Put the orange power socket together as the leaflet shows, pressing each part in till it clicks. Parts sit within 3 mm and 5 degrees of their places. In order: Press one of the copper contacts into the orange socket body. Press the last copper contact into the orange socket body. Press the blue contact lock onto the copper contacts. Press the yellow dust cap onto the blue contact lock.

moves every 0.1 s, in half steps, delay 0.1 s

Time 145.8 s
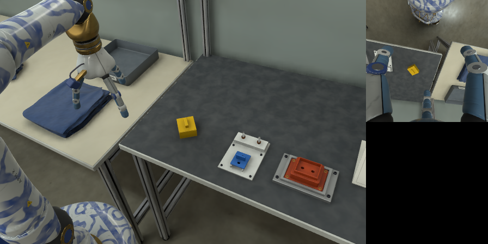C544 R434619400499600499435500576142t500418647i571541647m429541647e410558323

hold
B503499500
B512495500
B523491500
B530489500
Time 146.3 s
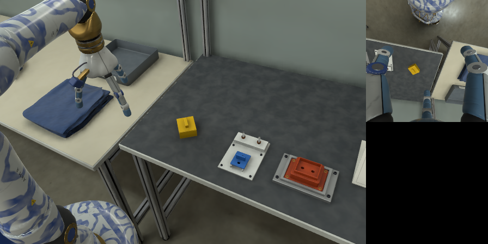C544 R437619401500600499435500576142t500418647i571541647m429541647e412558323

B534488500
B534487500
B529489499
B520492499
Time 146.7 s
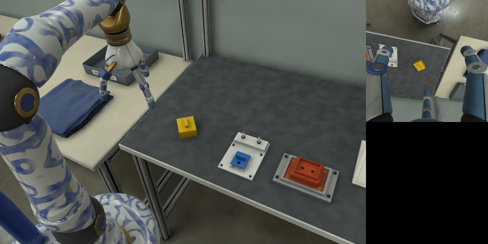C544 R453619407499600499435500576142t500418647i571541647m429541647e427558329

hold
hold
hold
hold
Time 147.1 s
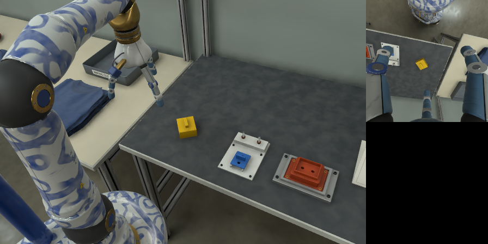C544 R456619408499600499435500576142t500418647i571541647m429541647e432558330

hold
hold
hold
hold
R516508504t500502500i498499500m502499500
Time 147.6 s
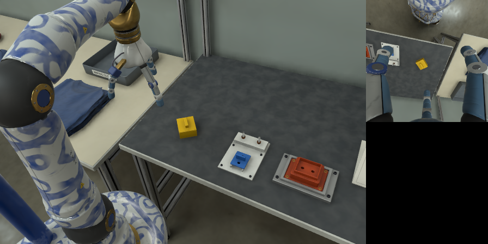C544 R456619408499600499435500576142t500418647i571541647m429541647e432558330

R533518507500502500500t500508500i493496500m507496500
R556530515500504500500t500512500i490494500m510494500
R574540520500506500500t500511500i491495500m509495500
R585546521500506500500t500508500i491495500m509495500
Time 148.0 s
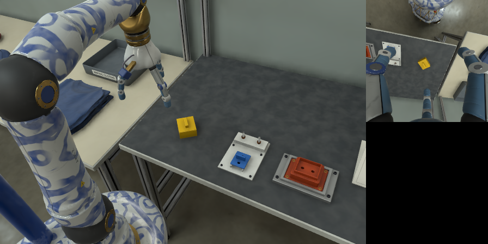C544 R463623409499600499436500577132t500426647i564537647m436537647e433558334

R587546521501506498500t500506500i491495500m509495500
R587546521501506498500t500505500i491495500m509495500
R585546521501506498500t500505500i491495500m509495500
R588548523501506498500t500507500i491495500m509495500
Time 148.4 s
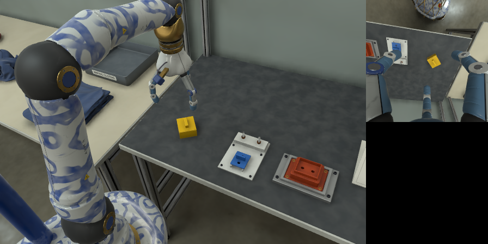C544 R482633414499600499440500580109t500435647i553531647m447531647e439560347

R588546523501506498500t500507500i491494500m509495500
R585546521501506498500t500508500i490494500m510494500
R587548521501506498500t500508500i490494500m510494500
R585550521501506498500t500508500i490494500m510494500
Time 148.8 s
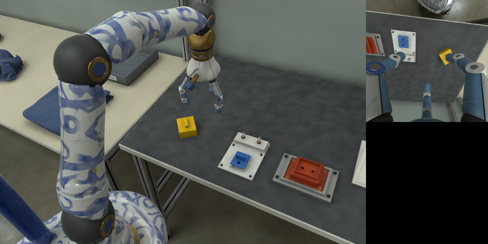C544 R501644419499600499443500582088t500443647i543525647m457525647e448566360

R583554522501506498500t500508500i489494500m510494500
R579558521t500509500i489494500m511494500
R574564520502506499500t500512500i489494500m511494500
R565568517501506498500t500512500i489493500m511493500
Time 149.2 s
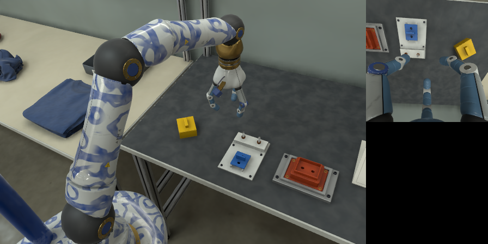C544 R519656424499600499447501585063t500453647i531518647m469518647e460576371

R552570514501506498500t500513499i489493499m511493499
R529556508t500513499i494497499m506497499e519530522
R512538505503502497500t500513500i495497500m506497500
R502518501t500512500i497499500
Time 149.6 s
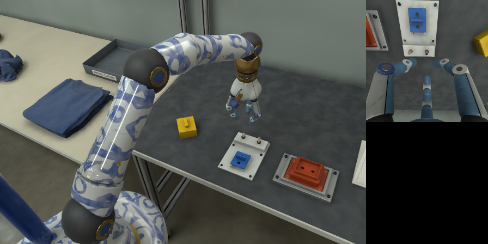C544 R530670426499600499450501587034t500469646i519511647m480511647e469586378

R500504500t500501500i495497499m505497499
R500500500500500500500t500504498i491495496m509495496
Rt500501500i499500500m501499500
Rt500506499i497498499m503498499
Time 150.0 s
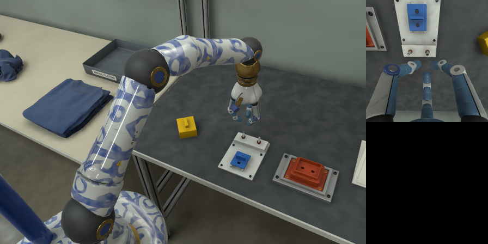C544 R530673426500600500451500587021t500477646i514508646m486508646e469586378

R498510499t500507498i496497498m504497498
R497524497t500501501i503502501m497502501
R496540495
R496548493
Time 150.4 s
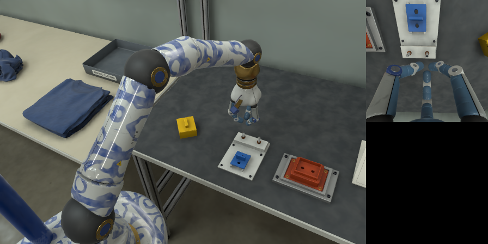C544 R530675426500600500451500587011t500484645i511506644m489506644e469586378

R496546495m497502501
R497538497t500503500i499499501m502499501
R498530499t500506499i497498500m504498500
R500522500t500506500i496497500
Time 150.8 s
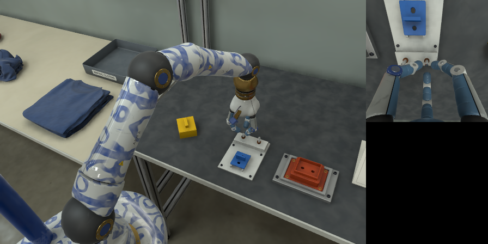C544 R529685425500600500451500587020t500481647i516509646m484509647e470588380

R500512500t500505500i495497500m505497500
Rt500505500m504497500
Rt500505500i496498500m504497500
Rt500505500i495497500m505497500
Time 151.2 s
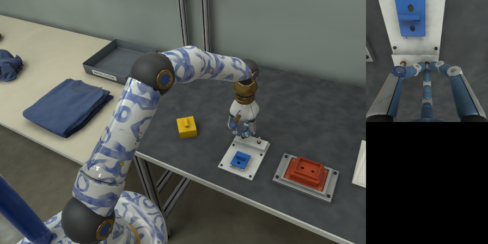C544 R529688425500600500451500587008t500488647i511506647m489506647e471589380

Rt500500499i499499500m503498500
Rt500503498i495497497m505497497
Rt500507496i491495494m509495494
Rt500510495i488493492m511494492
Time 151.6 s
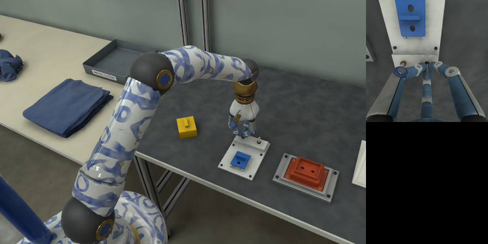C544 R529688425500600500451500587005t500489647i510505648m491505648e471589380

Ri489494493
hold
R500496500
R500480500
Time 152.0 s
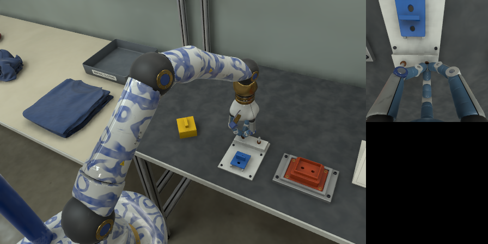C544 R529688425500600500451500587003t500491646i509505646m492504646e471589380

R501462498
R505444495
R513434486
R537438462
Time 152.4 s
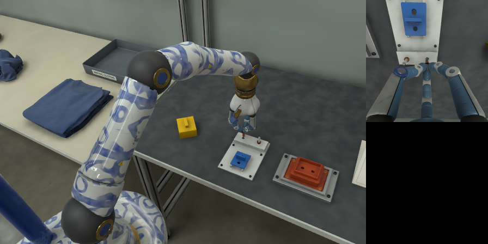C544 R529681425500600500451500587003t500491646i509505646m492504646e470587378

R560454441
R575474429e533506476
R578490424
R580496423
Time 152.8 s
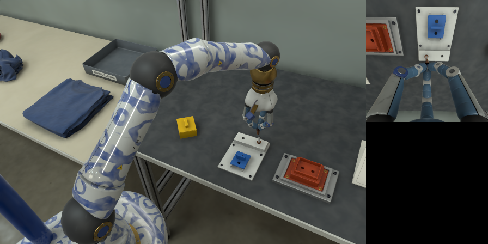C544 R541670413500600500451500587003t500491646i509505646m492504646e474585372

R580498423
R580500423
R578502424
R577504426i490493494m510495494
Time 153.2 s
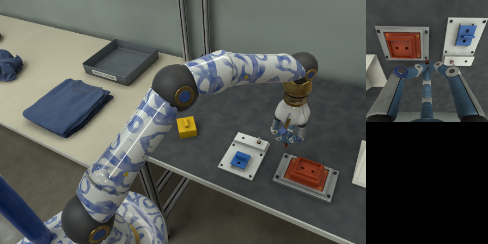C544 R559670396500600500450500587003t500491646i509505646m492504646e485590366

R572506432
R547518455
R521526479
R505518495
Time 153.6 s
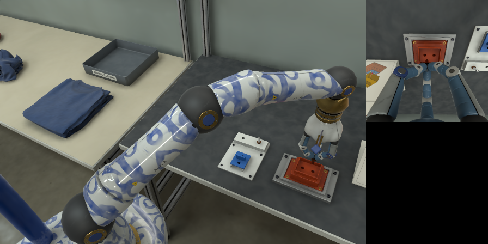C544 R573672382499600501450499587003t500491646i509505646m492504646e496599360

R502506499
R500500500
hold
R500500500
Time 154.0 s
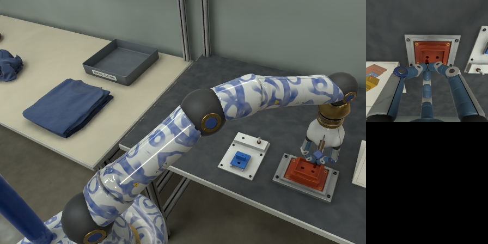C544 R574675382500600501451500587003t500491646i509505646m492504646e497600360

R501510502
R499518502
R499522502
R501520502
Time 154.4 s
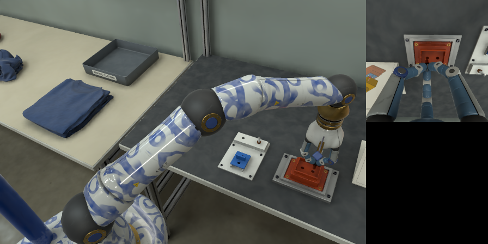C544 R574677382500600500451500587003t500491646i509505646m492504646e497601360

R500518500
R500516500
R500508500
hold
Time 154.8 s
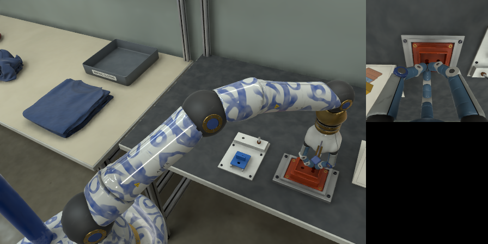C544 R574681382500600500451500587003t500491646i509505646m492504646e497602360

hold
hold
hold
R500510500t500513493i485489489m515491490
R500520500t500516491i480487486m519489487
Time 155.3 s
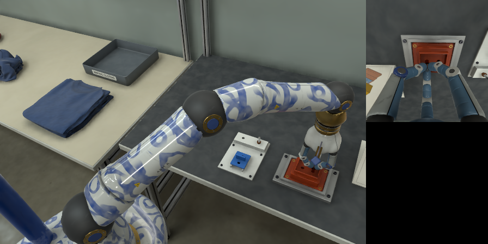C544 R574681382500600500451500587003t500491646i509505646m492504646e497602360

R500524500t500517490i480487485m519489486
R500520500
R500516500
R500520500
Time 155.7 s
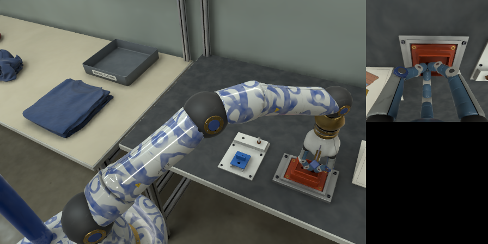C544 R574685382500600501451500587001t500492646i509504646m493504646e498603361

hold
R498516501t500516491i480489486m520489486
hold
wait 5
R498506501
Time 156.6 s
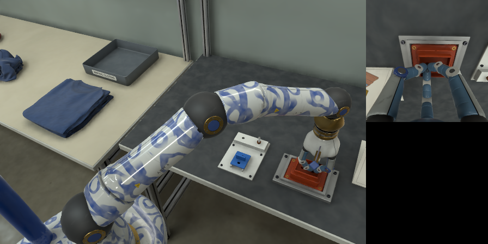C544 R574685382501600501451500587001t500492646i508505645m493504645e498603361

R498498501
R498494501
R498490501
R500490500
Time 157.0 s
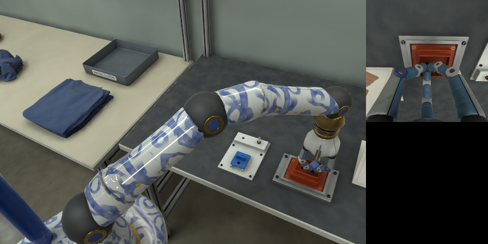C544 R574685382500600500451500587002t500491646i509505646m493504645e498603360

hold
hold
hold
R500502500t500512493i484490490m515491490
R500506500t500504498i494497497m505497497
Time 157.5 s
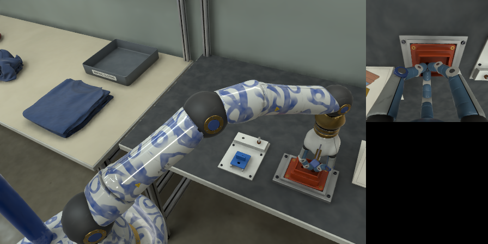C544 R574684382500600500451500587002t500491646i509505646m493504645e498603360

Rt500499500i501500500m499500500
Rt500499500i501501500m499501500
R498500501t500499500i501501500m499501500
Rt500498499i502501499m499501499
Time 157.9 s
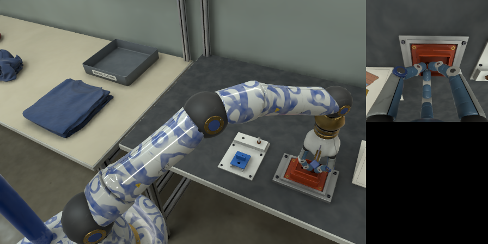C544 R574685382500600500451500587006t500489647i511506646m491505646e498603360

Rt500497499i502501499m498502499
hold
R499496498t500497500i501501500m498501500
R499480498t500493501i504502501m495503501e495496505
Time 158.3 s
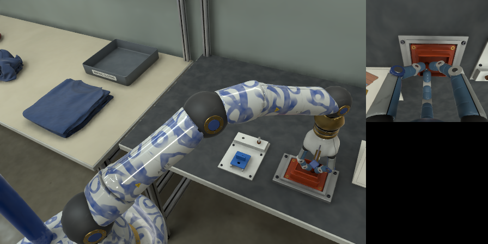C544 R574685382500600500451500587010t500487645i512507645m489506645e498603361

R497462503t500494501i504502501
R483446520t500496501
R467438537i502501500m498501500
R447452555i501501500m499501500
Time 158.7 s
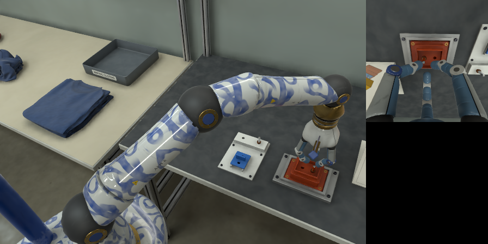C544 R572675385500600501451500587020t500481647i516509646m485509646e495600361

R434474569
R430490574
R428496577
R428498577
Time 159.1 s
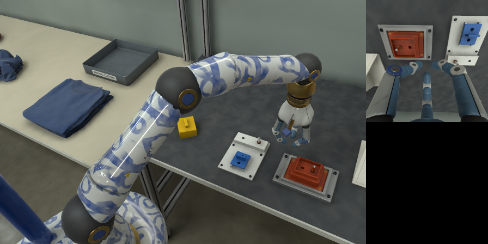C544 R557670400501600500451500587021t500481647i516509646m484509646e485591367

R432504574
R441524563
R452546549
R473548529e490512524
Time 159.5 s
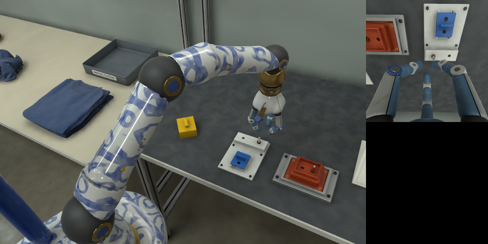C544 R543674415500600500451500587021t500481647i516509646m484509646e477588373

R491536511
R499520502
hold
hold
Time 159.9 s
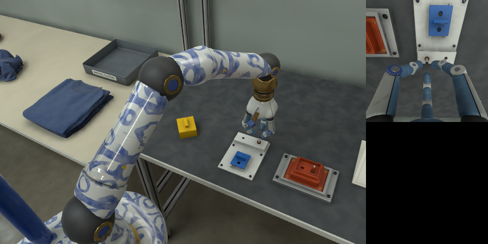C544 R541681417500600500451500587021t500481647i516509646m484509646e476590376

hold
R500516500
R500532500t500503500i498499501m501499501
R502534499t500505500i496498501m503498501
R501528498t500506500i496498500
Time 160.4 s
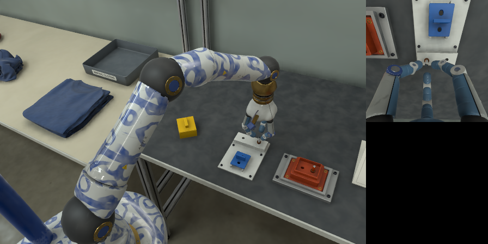C544 R541684418500600500451500587021t500481647i516509647m484509646e477591377

R499516498t500506500i494497500m505497500
R500506500t500505500i494497500m505497500
Rt500505500i495497500m505497500
Rt500505499i494497499m505497499
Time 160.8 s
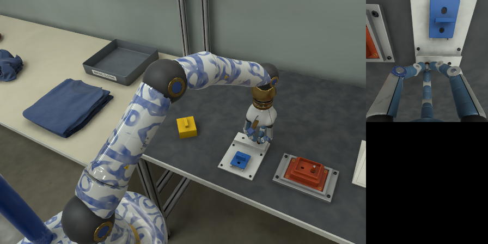C544 R541688417500600500451500587009t500488647i511506647m489507647e477593378

Rt500502500i498499499m502499499
Rt500504497i494496496m506497496
Rt500507496i490494494m510494494
Rt500509495i488493492m512493493
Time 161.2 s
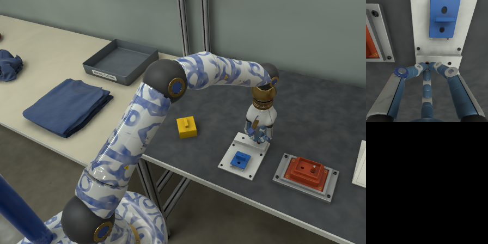C544 R541688417500600500451500587005t500490647i509505647m490506647e477593378

hold
hold
R500484500
R500466500i489494494
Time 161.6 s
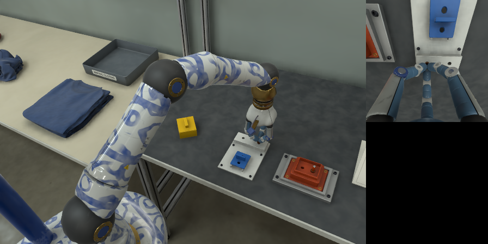C544 R541688417500600500451500587003t500491646i508504646m491505647e477593378

R499452498
R504442493
R523442471
R543450448
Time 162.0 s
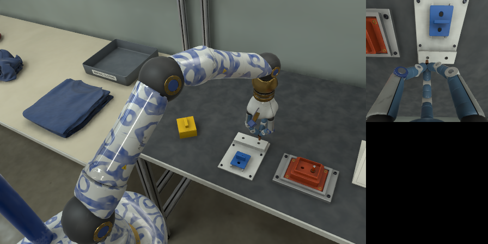C544 R541678417500600500451500587003t500491646i508505647m491505647e476589375

R556468434
R561482429
R564494426
R563500424e537520477
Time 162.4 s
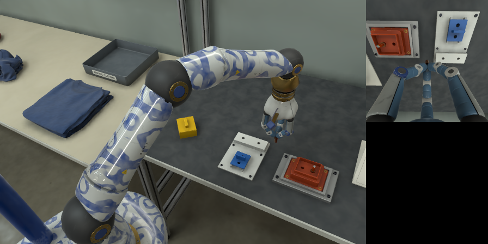C544 R553671404500600500451500587003t500491646i508505647m491505647e481589369

R561504429
R553510437
R534520459
R514524484
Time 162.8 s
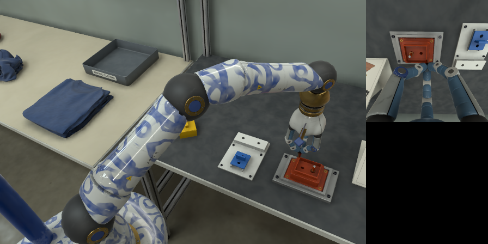C544 R566672388500600500450499587003t500491646i508505647m491505647e490594363

R501516498
R500504500
hold
hold
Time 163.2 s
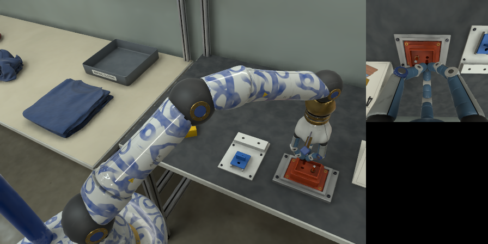C544 R568675386500600500451500587003t500491646i508505647m491505647e491595362

R498508501
R498518501
R498522501
R501520502
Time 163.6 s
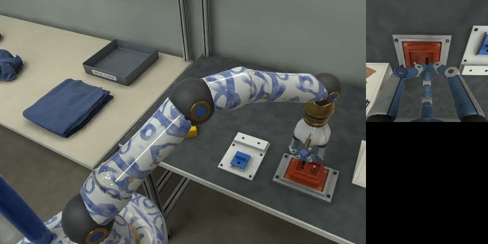C544 R568678386500600500451500587003t500491646i508505647m491505647e492596363

R500514500
R500512500
R500508500
hold
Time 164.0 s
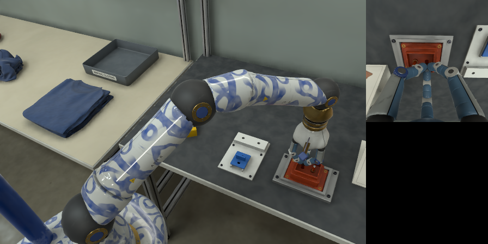C544 R568681386500600500451500587003t500491646i508505647m491505647e492597363

hold
hold
R500510500t500513493i483491489m517491489
R500520500t500516490i479488485m521488485
R500522500
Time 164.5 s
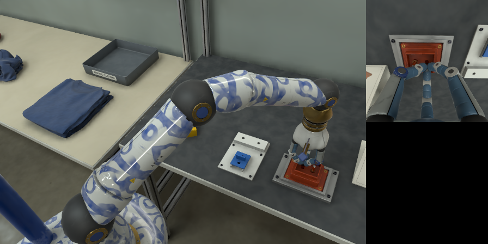C544 R568682386500600500451500587002t500491646i508505647m491505647e492597363

R500520500m521488485
R500518500i479489485
R501520502
R501518502
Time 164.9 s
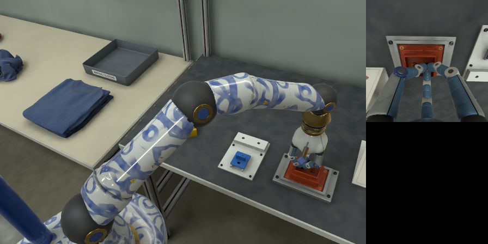C544 R568685386501600501451500587001t500492645i508504646m492505646e493598363

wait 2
R501508502
R501498502
R501494502
R501490502
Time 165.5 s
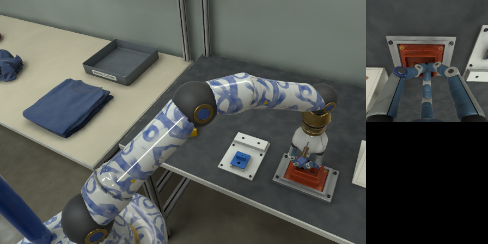C544 R568685386500600500451500587001t500491645i508504646m492504646e493598363

hold
R500494500
hold
hold
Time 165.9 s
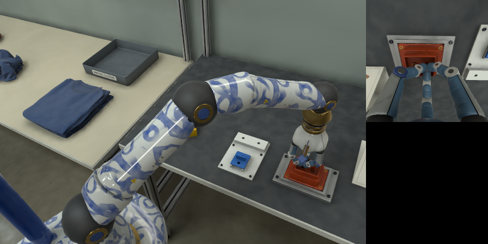C544 R568684386500600500451500587002t500491645i508504646m491505646e493598363

R500502500t500512494i484491490m516491490
R500506500t500504498i494497497m506497497
Rt500499500i501500500m499500500
Ri501501500m499501500
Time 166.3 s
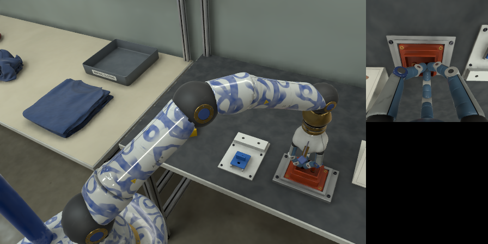C544 R568684386500600500451500587003t500490646i509504647m491505646e493598363

Rt500499499i501501499m498501499
Rt500498499i501501499m498501499
Rt500498499i502502499m497502500
R500498500t500498500
